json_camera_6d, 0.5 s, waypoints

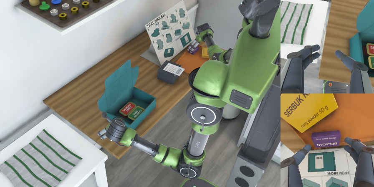R 376 -326 2146, -29 48 83, -64 55 -54, 88, tips 0 -52 146, 12 52 147, -12 52 147. L -174 183 1538, -50 29 81, 58 -58 57, 40, tips 0 29 146, 12 -28 147, -12 -27 147. Base. Camera 2221, 0 -70 -71
{"right": {"position": [0.376, -0.326, 2.146], "rotation": [0.713, 0.685, -0.153, -0.640, 0.546, -0.540], "gripper": 0.088, "thumb": [0.000, -0.052, 0.146], "index": [0.012, 0.052, 0.147], "middle": [-0.012, 0.052, 0.147]}, "left": {"position": [-0.174, 0.183, 1.538], "rotation": [-0.636, -0.762, -0.119, 0.584, -0.577, 0.571], "gripper": 0.040, "thumb": [0.000, 0.029, 0.146], "index": [0.012, -0.028, 0.147], "middle": [-0.012, -0.027, 0.147]}, "base": [0.000, 0.000, 0.000]}

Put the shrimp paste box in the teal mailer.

{"right": {"position": [0.377, -0.311, 2.160], "rotation": [0.713, 0.685, -0.152, -0.640, 0.546, -0.540], "gripper": 0.087, "thumb": [0.000, -0.053, 0.146], "index": [0.012, 0.051, 0.147], "middle": [-0.012, 0.052, 0.147]}, "left": {"position": [-0.174, 0.183, 1.539], "rotation": [-0.637, -0.762, -0.119, 0.584, -0.577, 0.571], "gripper": 0.040, "thumb": [0.000, 0.029, 0.145], "index": [0.012, -0.028, 0.147], "middle": [-0.012, -0.027, 0.147]}, "base": [0.000, 0.000, 0.000]}
